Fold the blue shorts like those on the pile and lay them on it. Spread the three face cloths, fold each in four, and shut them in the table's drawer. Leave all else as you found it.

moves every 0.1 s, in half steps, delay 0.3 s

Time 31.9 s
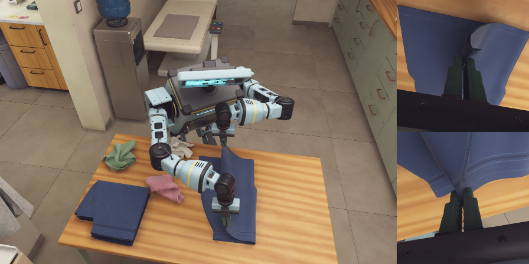C544 R533789405507596473598489486004e461737457 L534771506506600499599494485004e604724523

R493512496498500490500 L467536503498500495500
R493514496499500488500 L470538505498500495500
R495514497499500488500 L471538503498500495500
R495514497498500490500 L471538503498500495500
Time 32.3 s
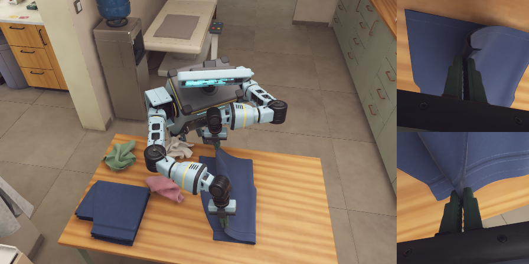C544 R531792404515595472597481486004e455740456 L526779507511599499598489486004e595726519

R495514497498500490500 L471540503498498495500
R494516495498500490500 L473542504500498496500
R494516495498500490500 L474542502500500496500
R495516497498500490500 L477542501498500495500
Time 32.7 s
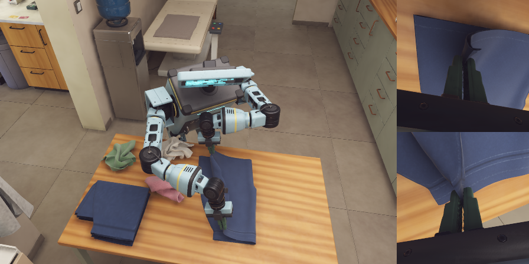C544 R530796403522593471595473487004e450743456 L519788508515599498598485486004e587729515

R496514498498500490500 L481536502498500495500
R497510496497500492500 L486528502
L493516501
R500502500
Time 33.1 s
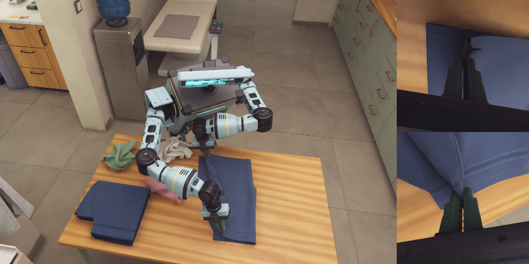C544 R529799403529591470593466487004e445746457 L513797509519598497597481487004e579734513

hold
L500500500501498498500
hold
hold
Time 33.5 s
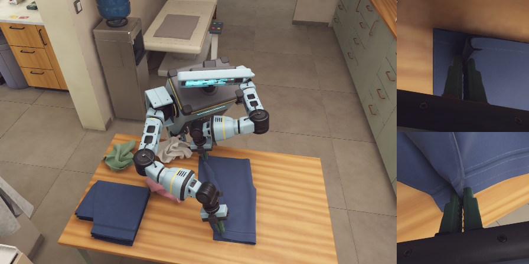C544 R528800402532589469592462487004e443747457 L511801509520598497597480487004e576736512

hold
hold
R500500500500500500510 L500500500500500500510
R500500500500500500504 L500500500500500500504
hold
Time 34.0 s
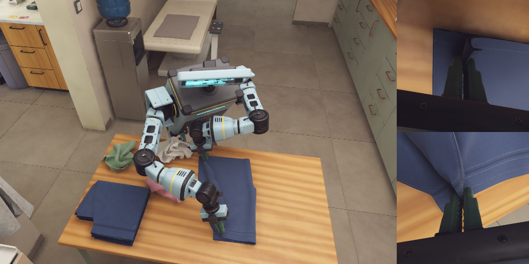C544 R528801402532590469592463487004e443747457 L511801509521598498597479488004e576736512

R500500500500500500497
L500498500500500500497
R500500500500500500504
R500500500500500500514 L500500500500500500514
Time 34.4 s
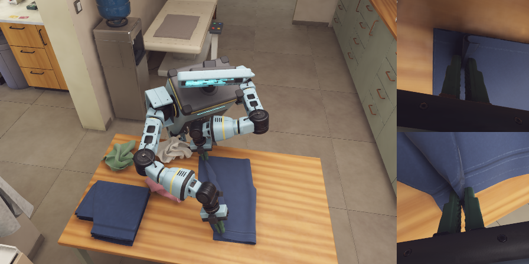C544 R528801402532590469592463487007e443747457 L511801509521598498597479488007e576736512

R498500499 L498500499
R496498500500500500511 L497500501500500500523e498512499
R496496500 L495498502
R496496500 L493498501
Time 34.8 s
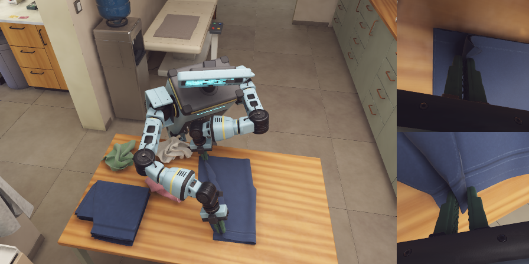C544 R528800402532590469592463487018e443747457 L511801509521598498597479488007e576735512

L496498500e498518499
R497500501 Le500542500
Le504552502
Le501554503
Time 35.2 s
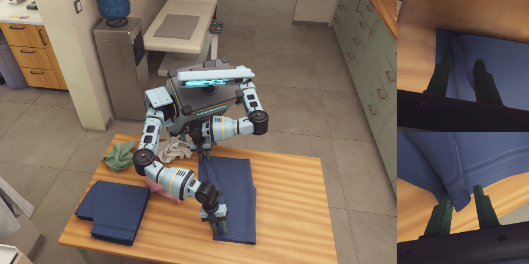C544 R527800402532590469592463487029e442747457 L510801509521598498597479488030e575737512

Le500556504
R495492502500500500509 L492492503500500500508
R482476504 L479478505
R470464505500500500516 L476474503498500499508e477496497
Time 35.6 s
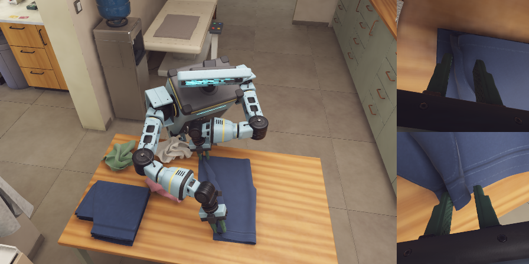C544 R527800402532590469592463487029e442747457 L510801509521598498597479488030e576747512

R466454505 L486484502
R477462506502500501500
R489482503
hold
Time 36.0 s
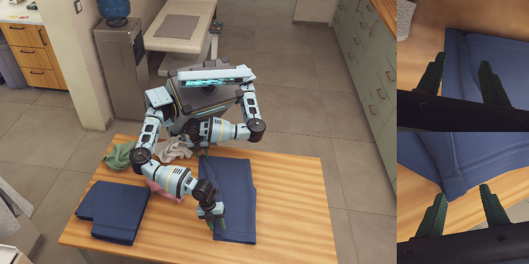C544 R523795403532590469592463487045e438745457 L507797510521598497597479488046e572750512

R500500500
hold
hold
hold
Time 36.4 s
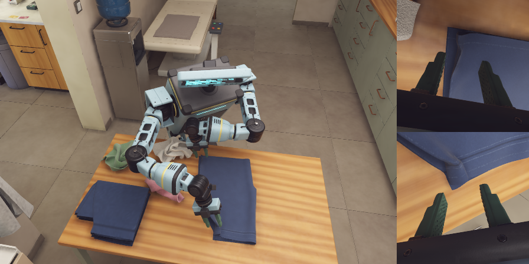C544 R520790404532590470592463487045e435743458 L506796510521598497597479488046e571750512

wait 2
R504500500500500504505 L510498494502504501500
R510500498501502512516 L518494487503506504500e522482500
R514502498502502517500 L528492481502508505500e538464501
R516504499504500522511 L535490475502510505503e547458504
R517504498504500522500 L536488474503510506500e548458507
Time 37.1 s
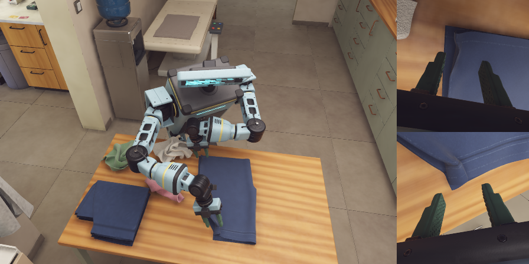C544 R521790404529591470593465487057e436742458 L508796509520598498597480486046e572750512

R514504498504502522511 L537488472503510506500e547462509
R509506500503502524500 L539488473503510506500e548476511
R506506501503502524506 L539488473503512506500
R504504500502502519500 L537486472503514506500
